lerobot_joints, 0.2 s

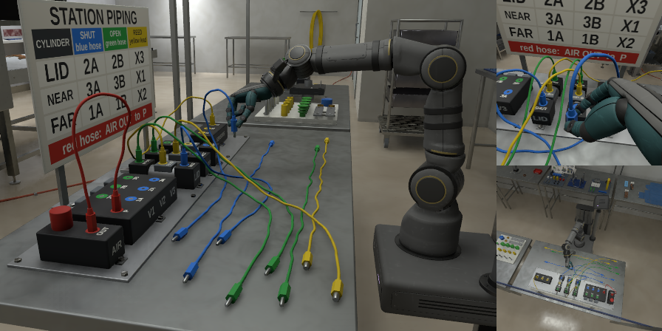R joints 23 -3 13 99 41 45 0, 527 37 133, 18 62 -77, 96 -28 1, 2, tips 13 30 104, 14 50 106, 6 38 53. Torso joints 350. Base. Camera 293 1011 357, 19 -93 -31, -98 -20 0
{"j1.pos": 23.4, "j2.pos": -2.8, "j3.pos": 12.7, "j4.pos": 99.0, "j5.pos": 41.1, "j6.pos": 44.6, "j7.pos": -0.2, "grip.pos": 2, "thumb_x.pos": 13.4, "thumb_y.pos": 29.6, "thumb_z.pos": 104.2, "index_x.pos": 14.1, "index_y.pos": 49.9, "index_z.pos": 105.6, "middle_x.pos": 5.7, "middle_y.pos": 37.9, "middle_z.pos": 52.7, "t1.pos": 349.5, "forward.pos": 0.0, "left.pos": 0.0, "turn_left.pos": 0.0}

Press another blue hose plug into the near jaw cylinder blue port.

{"j1.pos": 22.1, "j2.pos": 10.2, "j3.pos": 13.3, "j4.pos": 87.3, "j5.pos": 43.2, "j6.pos": 41.9, "j7.pos": 0.9, "grip.pos": 0, "thumb_x.pos": 15.3, "thumb_y.pos": 51.7, "thumb_z.pos": 94.4, "index_x.pos": 17.1, "index_y.pos": 27.7, "index_z.pos": 95.4, "middle_x.pos": 5.7, "middle_y.pos": 37.9, "middle_z.pos": 52.6, "t1.pos": 349.5, "forward.pos": 0.0, "left.pos": 0.2, "turn_left.pos": 0.0}
